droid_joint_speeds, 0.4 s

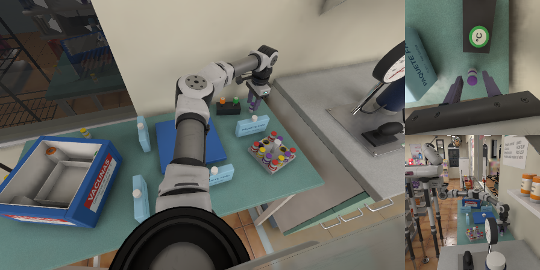R joints 10 93 99 56 82 84 23, 769 -407 47, -1 0 -100, 100 4 -1, 44. Torso joints 612. Base. Head -16 52. Camera 242 -20 597, 59 -17 -79, -27 -96 0

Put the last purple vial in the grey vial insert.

[0.00, -0.01, 0.00, 0.00, 0.00, -0.01, 0.00, 0.89, 0.000, 0.000, 0.000, 0.000, 0.00, 0.00]
